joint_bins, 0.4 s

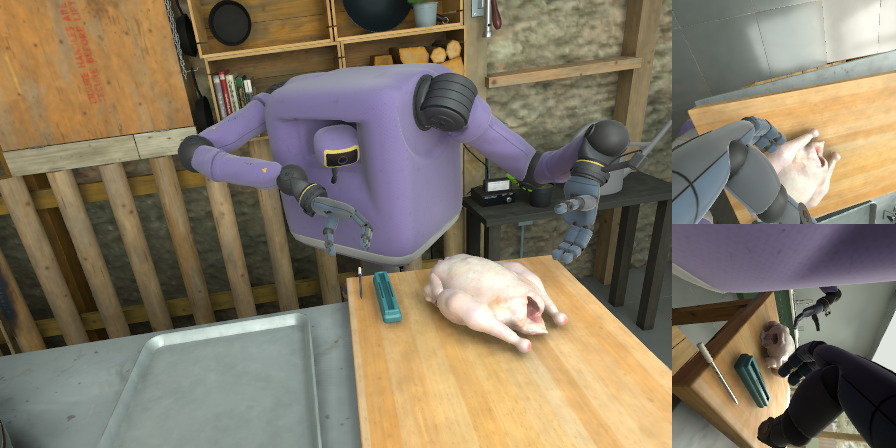R joints 81 10 -103 113 31 -27 0, 324 160 1035, 50 48 -72, -53 83 19, 55, tips 17 5 105, 26 76 106, 7 76 106. L joints -43 19 82 128 92 -94 135, 173 534 1075, 93 -28 -21, 21 -6 98, 83, tips 17 11 104, 26 -92 106, 7 -92 106. Torso joints 426. Camera 967 707 1448, -69 -61 -39, -62 77 -11

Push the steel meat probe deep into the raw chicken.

119 175 150 149 134 140 145 169 128 128 128 128 128 128 128 128 128 128 128 128 128 128 128 128 255 128 128 128 128 128 128 128 128 128 128
